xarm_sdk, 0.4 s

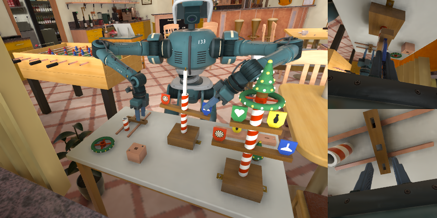R 373 -241 49, -1 -7 -100, -97 25 -1, 40. L 495 97 198, -13 -65 -75, 98 -20 1, 5. Base. Camera 1142 64 550, -85 -19 -49, -19 98 -5
right.set_servo_cartesian([372.9, -241.5, 48.5, -179.7, -4.1, -104.5])
right.set_gripper_position(313)
left.set_servo_cartesian([495.3, 96.5, 197.9, 179.5, 41.2, 77.9])
left.set_gripper_position(38)
base.move(0.0, 0.0, 0.0)

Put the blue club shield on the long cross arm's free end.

right.set_servo_cartesian([373.1, -241.2, 48.6, -179.7, -4.1, -104.5])
left.set_servo_cartesian([495.8, 98.1, 187.9, 179.7, 44.5, 78.1])
left.set_gripper_position(0)
base.move(0.0, 0.1, 0.0)
